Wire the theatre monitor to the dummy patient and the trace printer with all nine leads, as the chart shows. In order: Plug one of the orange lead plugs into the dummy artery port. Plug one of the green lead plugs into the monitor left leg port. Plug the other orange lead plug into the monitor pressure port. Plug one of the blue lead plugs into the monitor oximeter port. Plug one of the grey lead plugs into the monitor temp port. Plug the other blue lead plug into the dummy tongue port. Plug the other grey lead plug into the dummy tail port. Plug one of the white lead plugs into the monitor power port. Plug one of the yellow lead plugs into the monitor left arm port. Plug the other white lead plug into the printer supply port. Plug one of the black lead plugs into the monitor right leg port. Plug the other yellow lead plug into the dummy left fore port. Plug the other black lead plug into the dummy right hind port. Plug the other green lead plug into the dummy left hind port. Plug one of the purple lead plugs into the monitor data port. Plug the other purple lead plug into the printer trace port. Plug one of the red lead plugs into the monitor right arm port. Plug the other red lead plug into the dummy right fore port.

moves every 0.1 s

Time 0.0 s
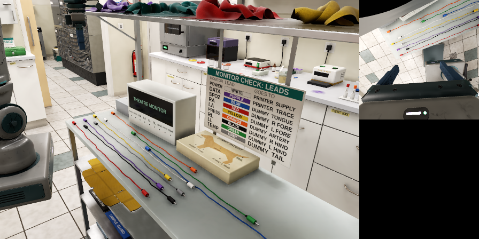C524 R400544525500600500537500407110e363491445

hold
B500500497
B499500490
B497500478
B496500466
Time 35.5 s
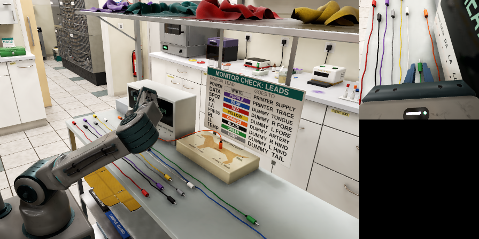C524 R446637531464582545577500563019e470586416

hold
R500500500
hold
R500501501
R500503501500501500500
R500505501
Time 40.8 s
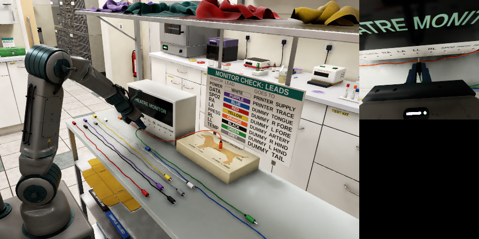C524 R458635529541582540569500428012e407542435

R500500500
hold
hold
hold
R501499502
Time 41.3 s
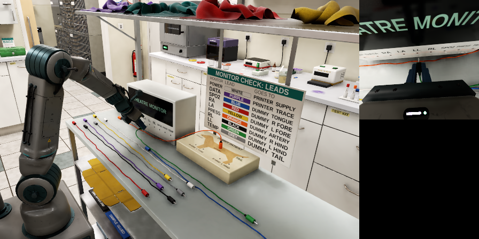C524 R458635529542582540569500428012e408542435

R502498504
R503498505
R503499505
R504499504
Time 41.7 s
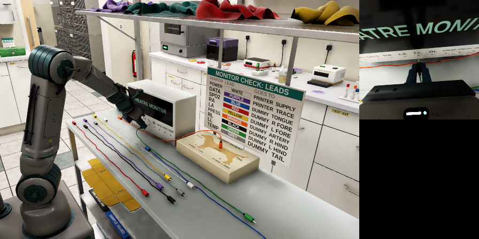C524 R459635531541582540569500428012e410542435

R504499504
R504500504
R504500505
R505500505
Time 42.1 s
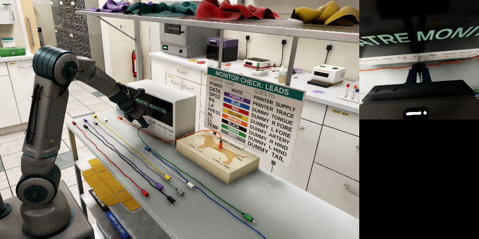C524 R461635532542582540569500428012e412543436

R505500505501499500500
R505500506501499500500
R505500506
R506500507
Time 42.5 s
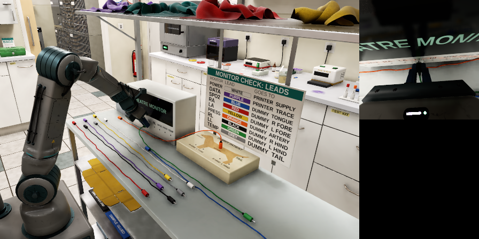C524 R462635533541582539569500428012e414544437

R507500508
R508500509
R507500508
R500500501
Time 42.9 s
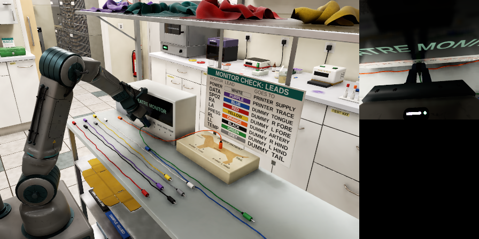C524 R463635534541583539569500428012e416544438

hold
hold
R501500501500500500500
hold
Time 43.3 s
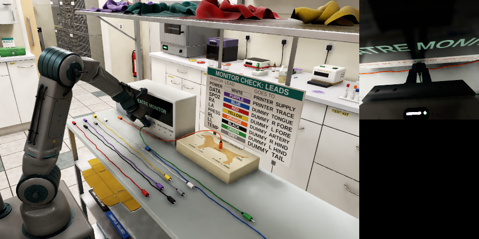C524 R463635534541582540569500428012e414544437

hold
R501500502
R501500503
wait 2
R500500502
R499500500
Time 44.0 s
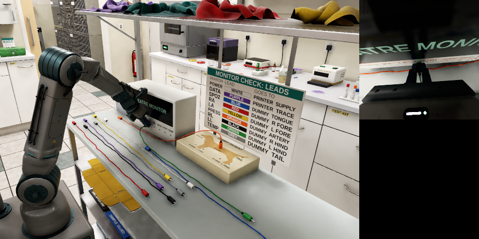C524 R463635534541582539569500428012e415544438

hold
hold
hold
R499500500500500500510
hold
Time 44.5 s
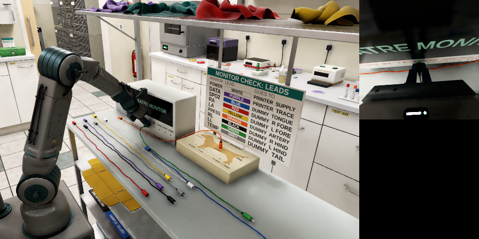C524 R463635534541582540569500428012e414544437

hold
hold
R499498499500499500500
R492490497500496500500
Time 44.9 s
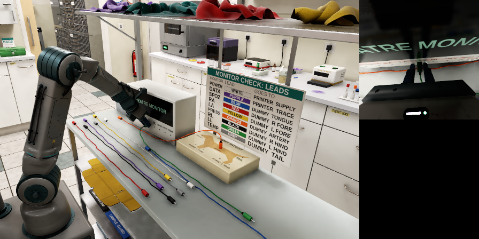C524 R462634534541582540570500429022e414544437

R484482497499493499500
R474479502498488498500
R466482511497483497500
R460488520497480497500
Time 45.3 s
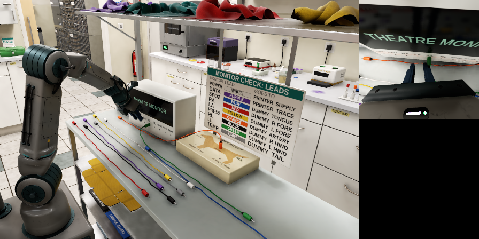C524 R451626536536582545582496443022e406541433

R457492528498480496512
R456497535498481496500e516505511
R456500539498481496500
R459503541499481497500
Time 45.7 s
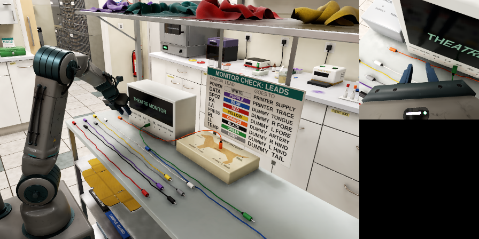C524 R436625548528582550593490464034e411543438

R462503543499481497500
R468504542499481496500
R474505540500480496500
R481506536500480496500
